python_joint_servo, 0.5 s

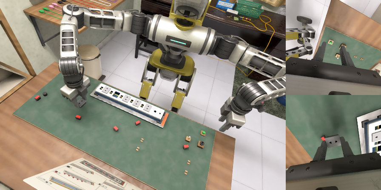R joints 106 59 -110 94 -82 84 -45, 467 -332 95, 0 0 -100, -97 22 0, 39. L joints 100 69 -91 119 -83 95 -36, 370 285 133, 0 0 -100, 100 7 0, 40. Torso joints 318. Base. Camera 824 10 728, -62 -11 -78, -31 94 11
right.servo_j([1.857, 1.032, -1.921, 1.633, -1.436, 1.461, -0.778])
right.gripper.move(0.039)
left.servo_j([1.746, 1.210, -1.595, 2.085, -1.450, 1.660, -0.620])
left.gripper.move(0.040)
torso.move(0.318)
base.move(0.000, 0.000, 0.000)

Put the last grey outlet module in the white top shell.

right.servo_j([1.877, 1.083, -1.889, 2.085, -1.472, 1.461, -0.454])
right.gripper.move(0.029)
